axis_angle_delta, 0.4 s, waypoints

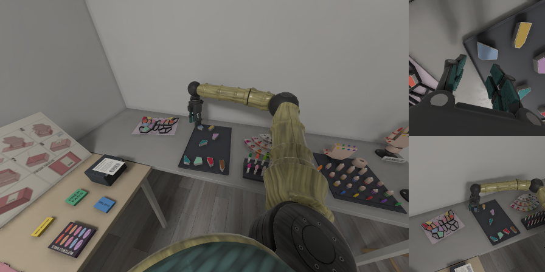R 791 -509 868, 0 4 -100, -100 2 0, 53. Base. Head -39 39. Camera 117 -55 1388, 61 -49 -62, -62 -78 0

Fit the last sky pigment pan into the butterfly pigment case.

position: -2.1 -1.3 -1.5; rotation: -0.13 0.00 0.99 16.2
base: 0.0 0.0 0.0
head: 0.1 0.0
